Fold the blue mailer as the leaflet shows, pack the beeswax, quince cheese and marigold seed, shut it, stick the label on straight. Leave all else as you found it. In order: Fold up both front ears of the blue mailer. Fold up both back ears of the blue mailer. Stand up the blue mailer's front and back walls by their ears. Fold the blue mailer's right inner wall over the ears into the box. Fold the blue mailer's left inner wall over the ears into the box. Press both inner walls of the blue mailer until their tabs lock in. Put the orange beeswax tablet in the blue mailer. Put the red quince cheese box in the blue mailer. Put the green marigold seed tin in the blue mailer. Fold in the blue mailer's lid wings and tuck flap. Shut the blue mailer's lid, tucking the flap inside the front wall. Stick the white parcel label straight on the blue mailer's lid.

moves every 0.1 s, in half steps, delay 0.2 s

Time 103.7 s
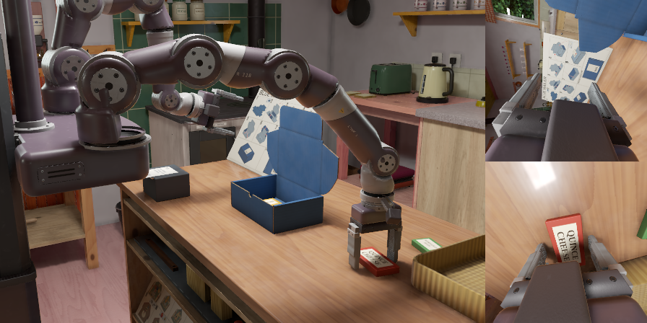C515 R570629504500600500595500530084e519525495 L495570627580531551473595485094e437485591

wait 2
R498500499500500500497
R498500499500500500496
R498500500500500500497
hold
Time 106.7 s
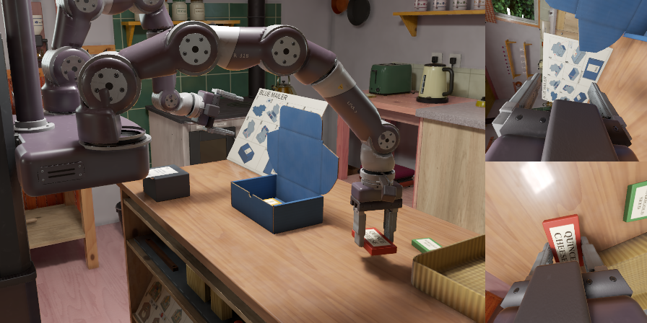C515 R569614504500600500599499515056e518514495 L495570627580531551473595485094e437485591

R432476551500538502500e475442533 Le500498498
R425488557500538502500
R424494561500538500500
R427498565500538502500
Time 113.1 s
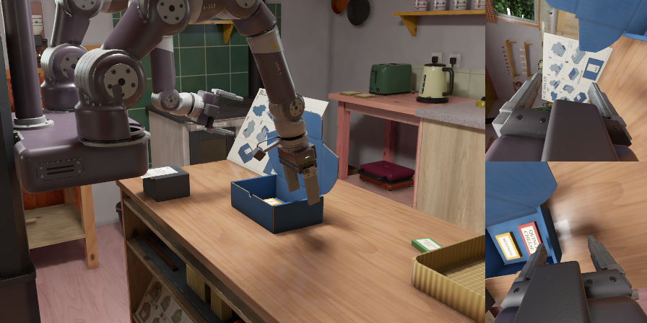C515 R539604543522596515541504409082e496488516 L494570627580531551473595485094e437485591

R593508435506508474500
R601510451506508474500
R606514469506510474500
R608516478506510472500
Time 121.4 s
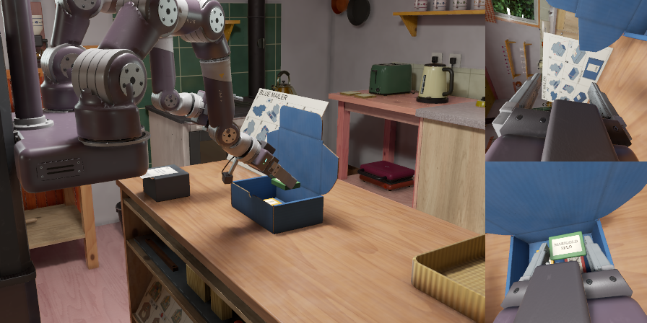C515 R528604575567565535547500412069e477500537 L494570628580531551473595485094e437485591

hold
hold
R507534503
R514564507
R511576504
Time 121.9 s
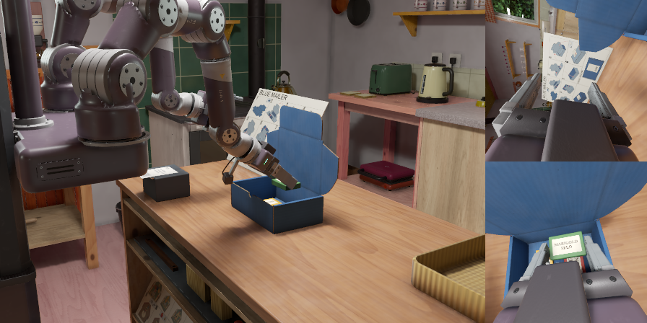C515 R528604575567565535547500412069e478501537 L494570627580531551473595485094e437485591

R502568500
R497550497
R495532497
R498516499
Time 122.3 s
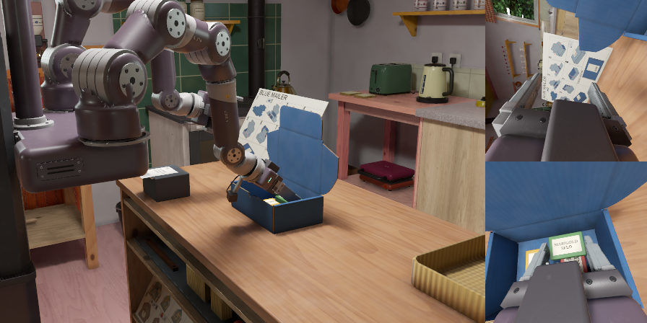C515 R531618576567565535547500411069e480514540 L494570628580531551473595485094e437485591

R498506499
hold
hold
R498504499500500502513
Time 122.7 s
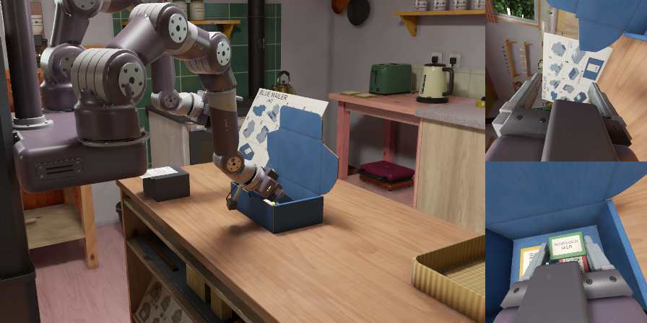C515 R531621576567565535547500412069e481518540 L494569627580531551473595485094e437485591

hold
R500502498
R497492497
R490454492
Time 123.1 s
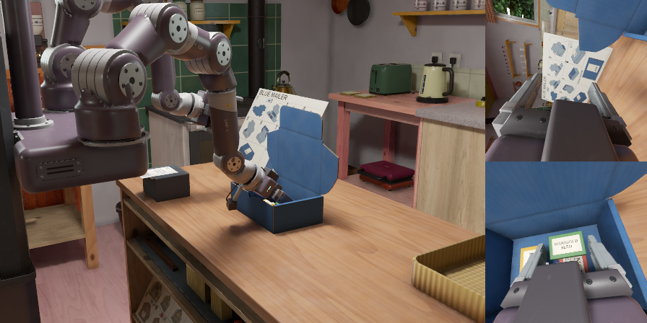C515 R531622576567565536547501412082e481518540 L494570627580531551473595485094e437485591

R482418486500498498500
R484410469496492499500
R494424448493486497500
R511448423489478496500
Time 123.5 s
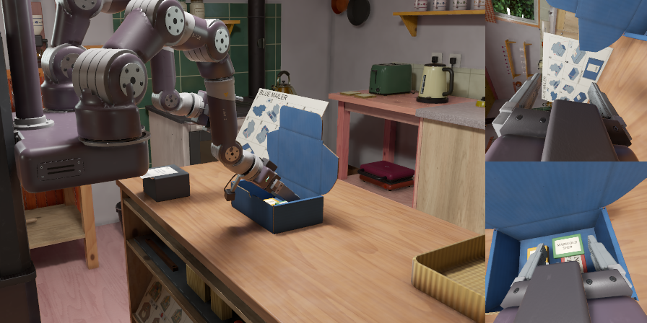C515 R529612575567565536547500412082e479508539 L494570628580531551473595485094e437485591

R521468407486472493500
R523476406484470492500
R521478415483470488500 L501500496
R517478434478474485500 L508500484500504500500
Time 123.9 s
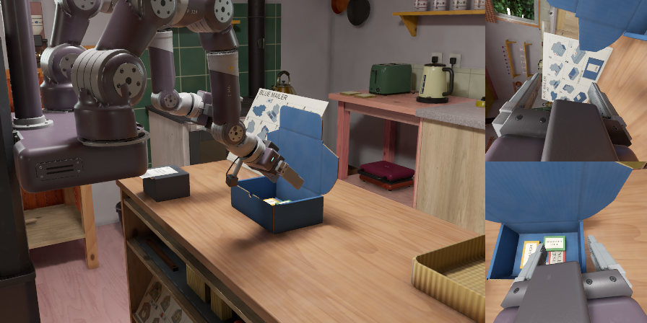C515 R530600560562567541560493421082e484494527 L494570628580531551473595485094e437485591

R516478455475478483500 L518498471498508499500
R517478467475480481500 L523498466497508497500
R518476471475480481500 L524498463498510499500
R516476474473480482500 L524498463498510499500
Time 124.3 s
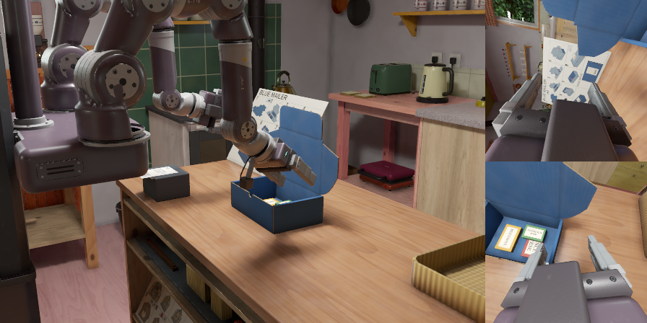C515 R534595546560567543573475437082e489488515 L497569624582531549473595486094e438484589

R517476475474478484500 L522498464498510499500
R518478479475476490500 L522498464498510499500
R520478487479472497500 L522498464498510499500
R520480497487470507500 L524498463498510499500
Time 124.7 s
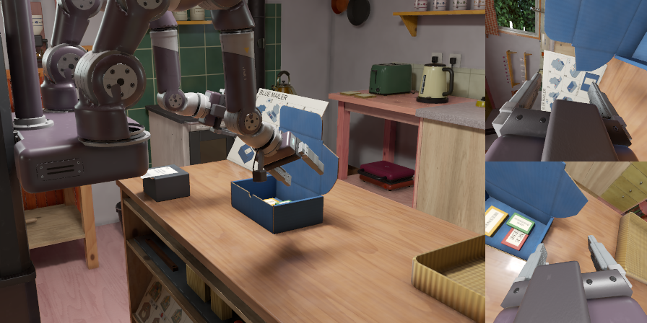C515 R538589541562567540578454456082e489483510 L502569617585531543473595486094e440484586

R520482508494470516500 L525498465497508497500
R521486511497470521500 L525498465498508499500
R521486511497470523500 L523498466498510499500
R520486514499470523500 L523496466498510499500
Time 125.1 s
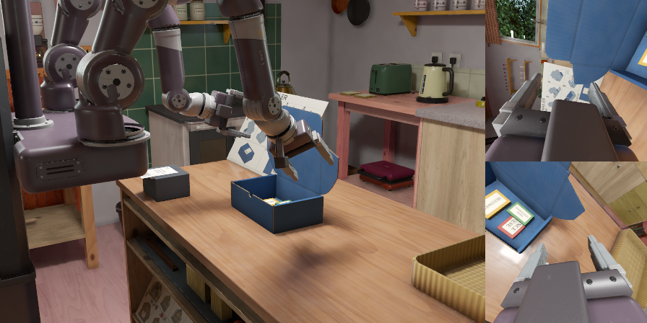C515 R542585540550574546586454480082e490478504 L508568609588530536474595486094e442484582

R518486516503470522500 L523498466498510499500
R516488515506470523500 L525498465498508499500
R518486514506470525500 L526498469498508499500
R518486514508472527500 L527500475498508499500
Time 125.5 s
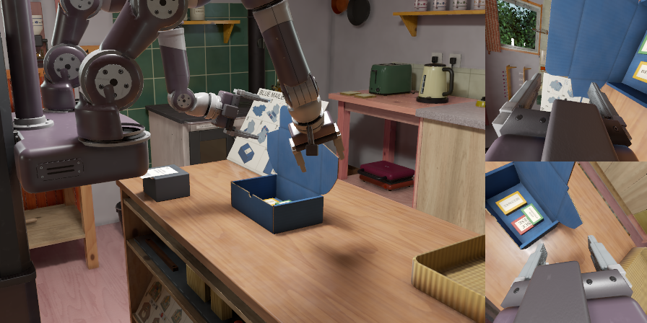C515 R547581543526580554595469500082e498476501 L513567602591530530473595486094e443484579

R518486514508474527500 L530500480498506499500
R518488516510474526500 L531502484498506500500
R515492521512476524500 L531504491
R504512532510484518500 L532504495500502500500
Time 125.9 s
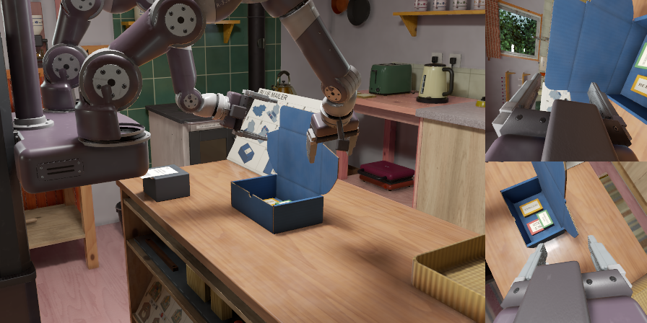C515 R552578546498579561597488519082e506483499 L520567596592530525473595485094e446485577

R492534543507492511500 L532502496500502498500
R485548549 L530504497
R484548545502500500500 L528504497500502500500
R488530528 L516502498500502500500
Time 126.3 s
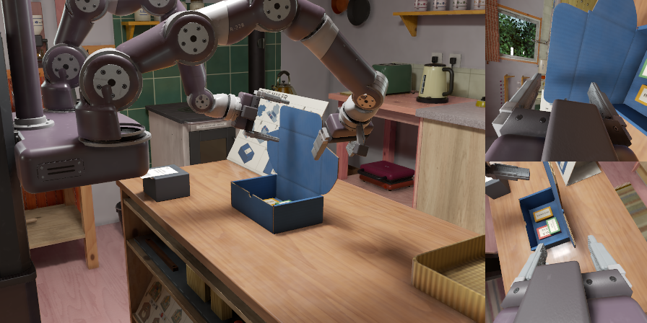C515 R554580553479574564595500531082e513496501 L528568595593530522473595486094e449487576

hold
R496502501
hold
hold
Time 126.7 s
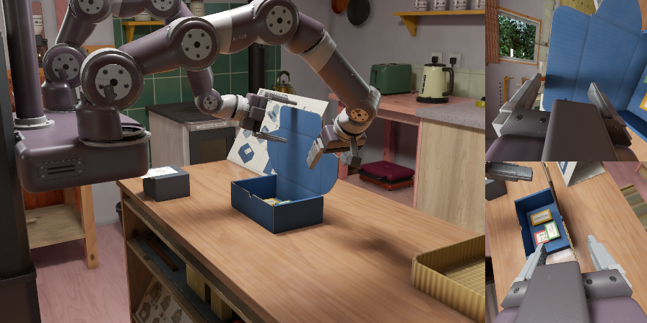C515 R552587559479573565595500531082e514501505 L532568594593530521473595486094e450488576

R498500500
R496500501 L499502502
hold
R496500501
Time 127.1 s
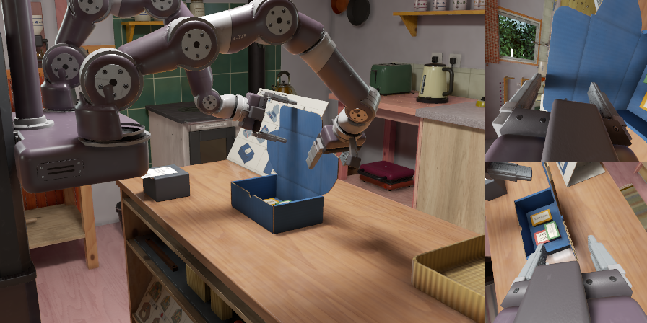C515 R552587559479573565595500531082e514501505 L532568594593530521473595486094e450488576

hold
hold
R498500500500500500460
R498500500500500500460
R496500501500500500460
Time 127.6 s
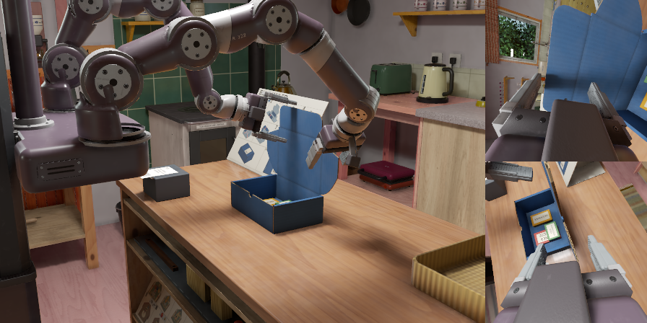C515 R552587559479573565595500531082e513500505 L532568595593530521473595486094e450488576

R496500501500500500460
R496502499500500500467
R498502499
L496502501
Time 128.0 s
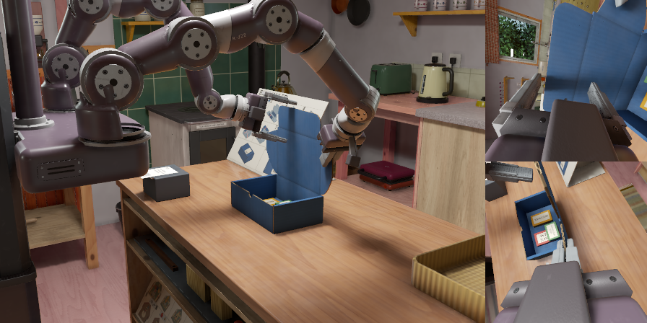C515 R552587559479573565595500531006e513500505 L532568595593530521473595486094e450488576

L498512500
L496522499
L490520494
L481516490
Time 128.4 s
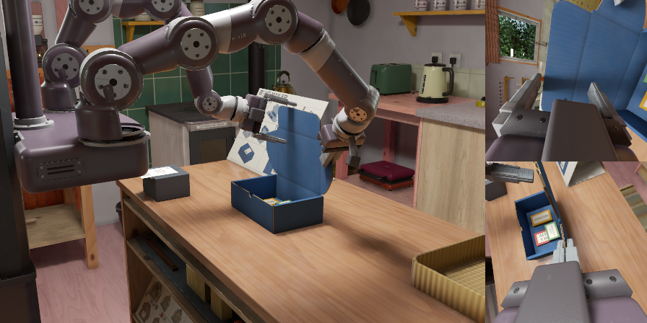C515 R552587559479573565595500531006e513500505 L532570595593530521473595486094e451489576

L476518487499502502500
L474522486
L472528484
L465536482497504505500
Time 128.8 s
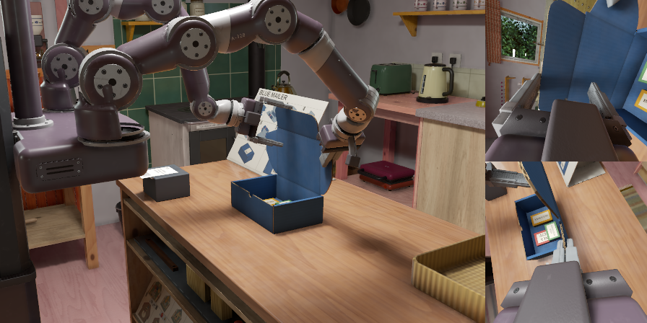C515 R551587559479573565595499531006e513501505 L528571593594528521475596486094e451490576

L462548480
L462560480
L472568486497502507500
L484566492497502505500
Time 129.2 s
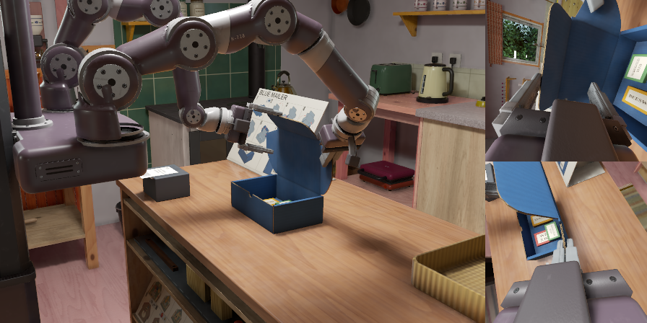C515 R551587559479573565595500530006e514501505 L521576589594527520475596487094e451493575

L491562496
L498558499
L509552504
L516546508
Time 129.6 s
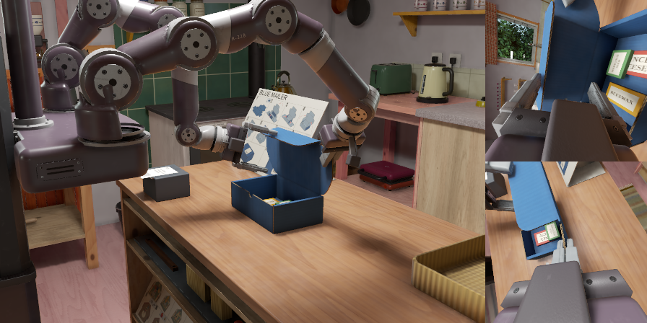C515 R552587559479573565595500531006e513501505 L519588588594528519474596486094e454503575

L512530507
hold
hold
L491502498
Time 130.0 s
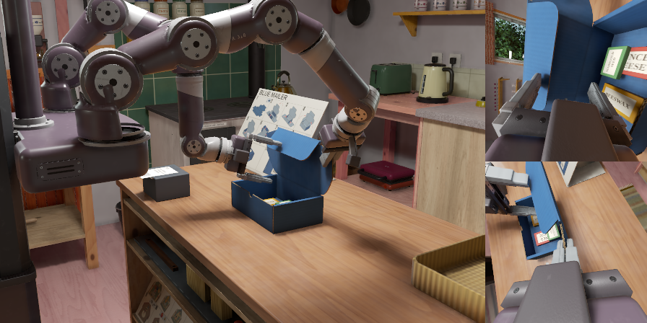C515 R552587559479573565595500531006e513501505 L522595589594529519474595486094e457511576

L464490494499498504500
L433474493497496507500
L422466508496494511500
L426462528498490517500
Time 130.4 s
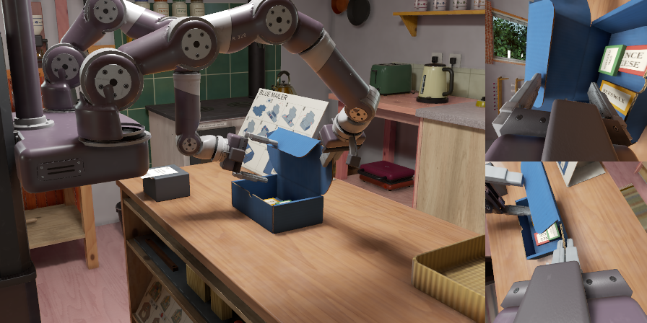C515 R552587559479573565595500531006e513500505 L517593589593531519472595485094e456509576

R496502501500500500500 L441462555498486525500
L454462577495482532500
L466464582489484533500
L475468576485488532500
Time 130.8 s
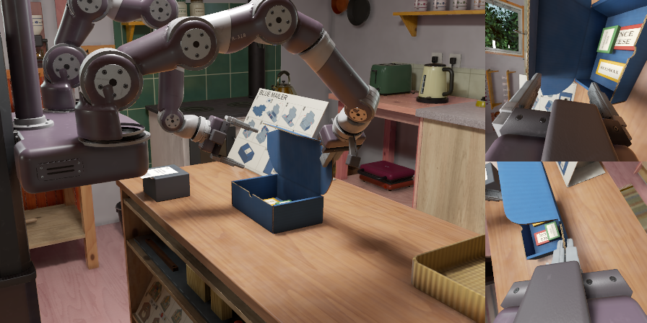C515 R552587559479573565595500531006e513501505 L503585597586545526459589481094e448494579

L488474560478496530500
L501482547471504525500
L509488539468506522500
L514492532467508518500
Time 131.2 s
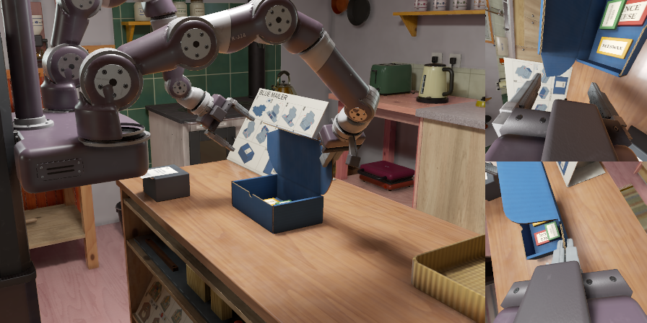C515 R552587559479573565595500531006e513500505 L499579611572566522442575467094e438477586

L517494527467508516500
L518498523467508516500
L517500519464508515500
L519498518464506513500
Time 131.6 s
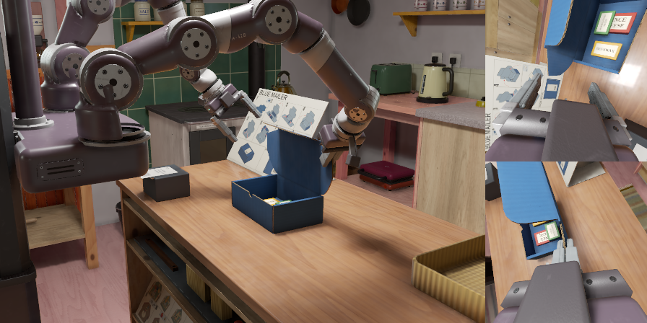C515 R552587559479573565595500531006e513500505 L503577617563578500431556454094e438473595

R498502499 L519498518462506513500
L517498519462504515500
L516498517464502515500
L518498516464502515500
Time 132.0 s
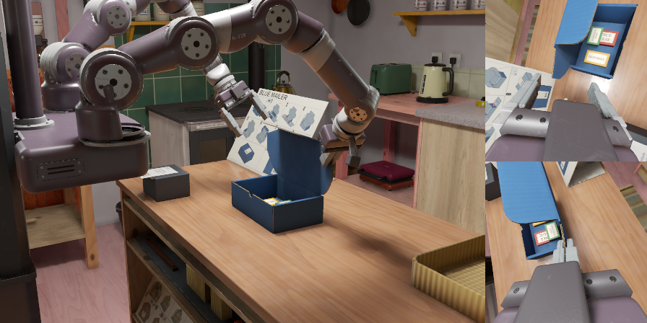C515 R552587559479573565595500531006e513500505 L508577622554581475424534445094e442477605

L518500516462500515500
L519506512464498513500
L523522494473498508500
L529538477484498504500
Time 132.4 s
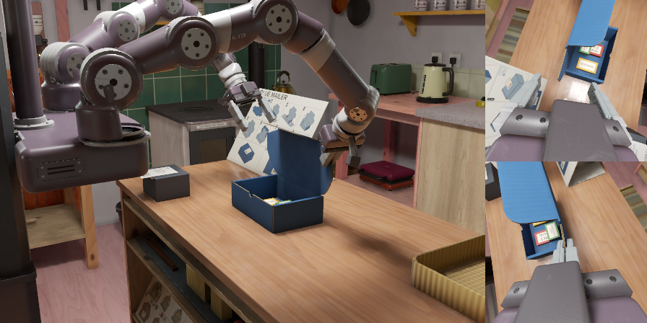C515 R552587559479573565595500531006e513500505 L512576626544577454421509440094e445489613

L532548464
L530550462
L517532475500500500500
L504512491
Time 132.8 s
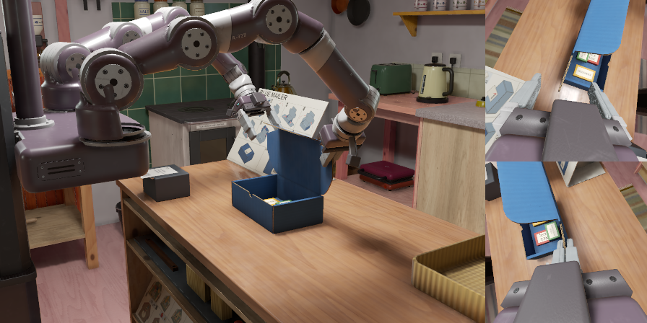C515 R552587559479573565595500531006e513500505 L519585621542573446421500439094e451502615

hold
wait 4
L499500496
hold
hold
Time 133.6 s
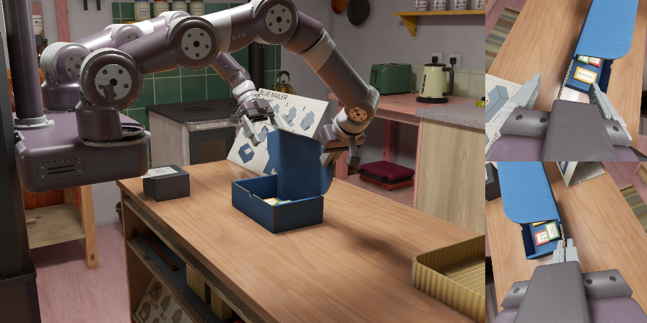C515 R552587559479573565595500531006e513500505 L520587619542573446421500439094e453505614

hold
L498500499500500500460
L498500499500500500460
L498500499500500498460
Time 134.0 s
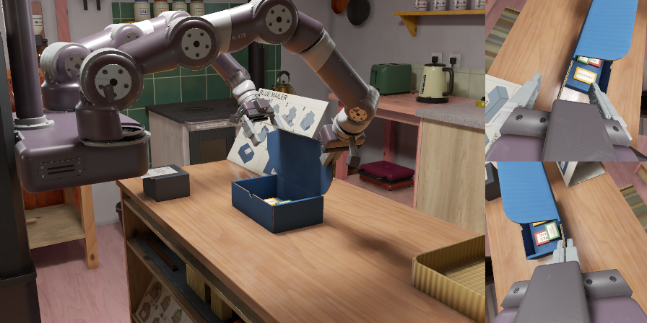C515 R552587559479573565595500531006e513500505 L520587619542573446421500439091e453505613

L498500499500500498460
L498502499500500500464
hold
hold
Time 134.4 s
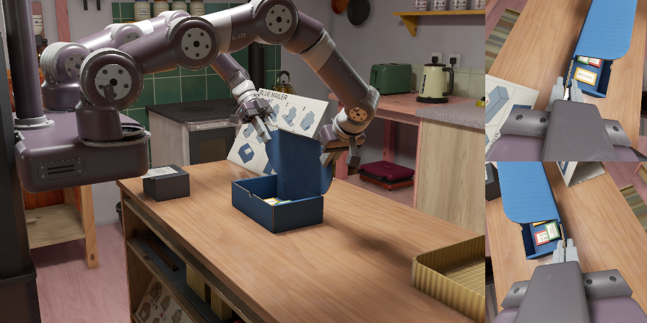C515 R552587559479573565595500531006e513500505 L520587619542573446421500439006e453505614

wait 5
R494502499500508500500 L497502495500490500500
R487502497500524500500 L490502492500476500500
R482502494500534500500 L487502489500466502500
R483502496498536500500 L487502487500464502500
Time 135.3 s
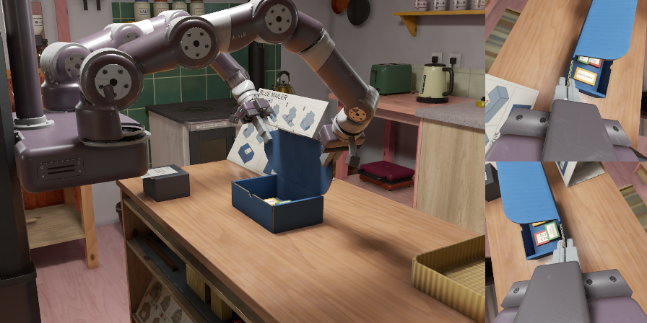C515 R551587559481573565596500529006e513499505 L520587619544573447422500437006e452504613

R483502498498536500500 L489500488500464502500
R485502497498536500500 L491500488500464502500
R485500499497536503500 L493500487501464504500
R485502499497536503500 L493502487501462504500
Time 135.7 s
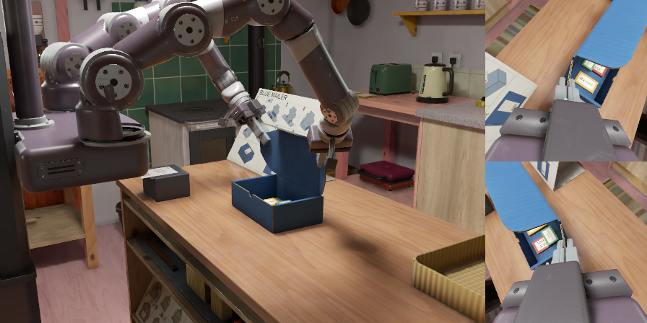C515 R549587559499572569600499503006e509491504 L518587617556572460441500419006e450494611

R484502502498536500500 L493502487500462502500
R484502502498536500500 L495502487500464502500
R484502502498534500500 L495502487500464502500
R484502502500534500500 L495502487502464500500
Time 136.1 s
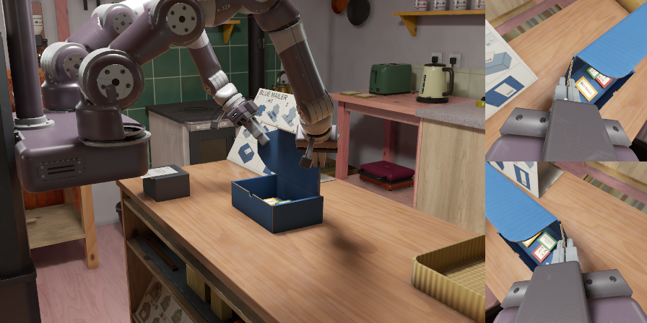C515 R547587559518572567597500475006e504485507 L517587615565572477467500406006e449487605

R482504502501534498500 L492502485501466498500
R482504504501536498500 L492502485501466496500
R482504504501536498500 L494504485499464496500
R482504502503534497500 L496504484499464496500
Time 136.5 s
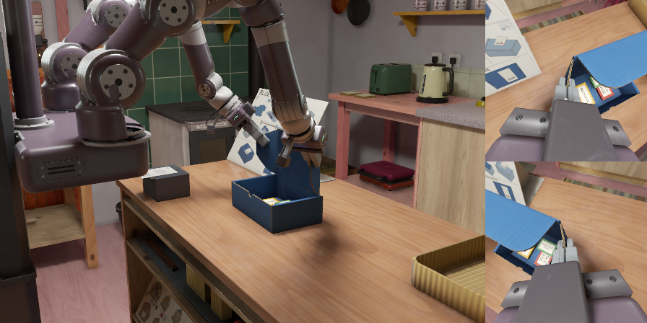C515 R545587559536571560586499449006e498483511 L516587613570571496493501400006e449484599

R482504502505534495500 L494504485501464494500
R482504504505534495500 L494504485502464491500
R482506504507534494500e479506542 L494504485502466489500e509502475
R482506504509534494500 L492504485501466487500
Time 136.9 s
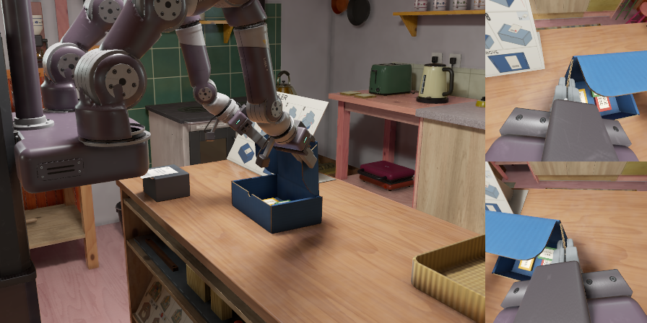C515 R542587560554568550569498428006e492483518 L515588610571568516520502402006e452484591

R480508503512532489500e485506524 L490508484503468485500e528516461
R479512499513528487500e475532541 L488510482504470481500
R476516495516524482500e480542544 L484512483507476476500
R473518490517518477500 L482516484510484471500
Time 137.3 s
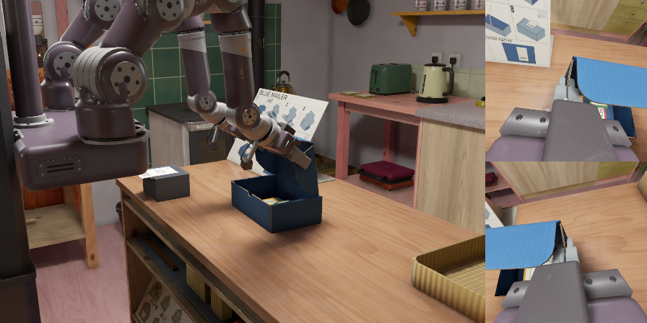C515 R539588560569561539549500413006e487486527 L514589608571561535544500410006e456487582

R472522488517510475500 L480518484511490469500
R474524486516504474500 L478522487513496470500
R474526484516500474500 L478524487517502469500
R475528483514498472500 L481526488517504469500
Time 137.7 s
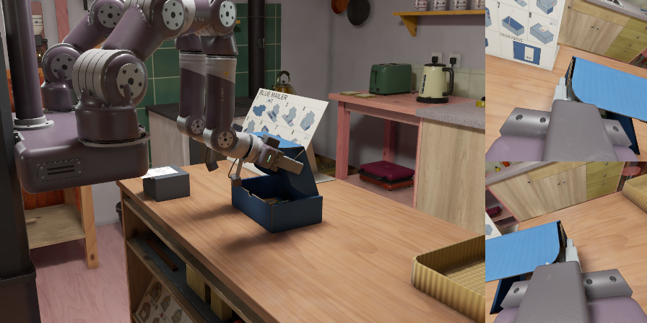C515 R535591559584540536538504408006e483499536 L510592605576542549556496417006e462499575

R478530485514498472500 L481526488519504469500
R478530487513496470500 L481526490520504471500
R481524488509498477500 L484522492515504478500
R487514491
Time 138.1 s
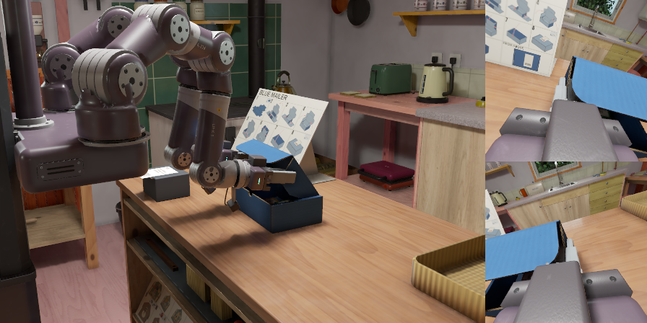C515 R531596557590514541541506409006e482520540 L506596603584515552553494416006e465520574

hold
L497500497500500500500
R495506495
hold
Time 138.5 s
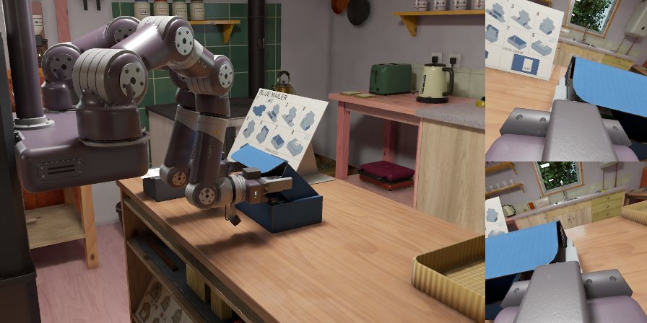C515 R529598556591502542542505410005e481530540 L504599602586504551551495414005e464530574

R495506495499500502540
R492506494499500502540 L500500498
R495502495500500502540
R498500499500500502534
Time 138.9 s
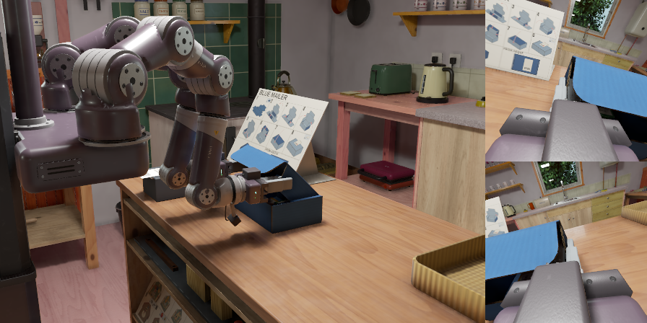C515 R529599556590502543542505410021e481530540 L504599602586503551551495414005e464530574

R479500491497500507500
R444500472494498516500
R439498461483500516500
R470496460472500511500
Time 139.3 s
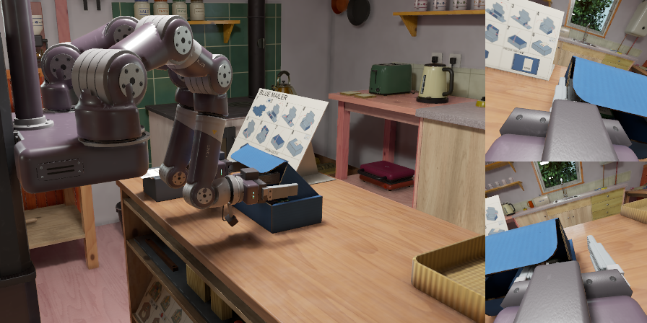C515 R527599555590505543542505410079e480529541 L504599602586504551551495414005e464530574

R497498462466500504500
R510498463464500502500
R512498462462498503500
R507498461462498503500
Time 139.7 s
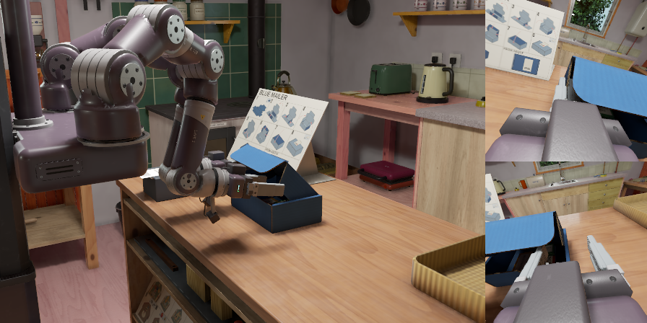C515 R519598547589521541543492410079e477521541 L504599602586504551551495414005e464530574

R506494464464496504500
R505490468466494506500
R507484476467490508500
R506476484467484510500
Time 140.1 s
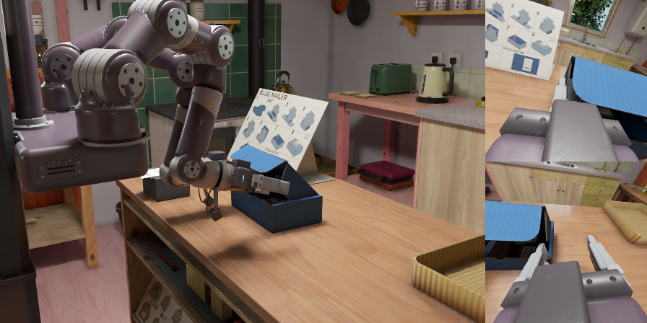C515 R521597539587534535546469417079e483513537 L504599602586504551551495414005e464530574

R505468495470480511500
R505464503474478512500
R504460507477478514500
R504456507477476514500
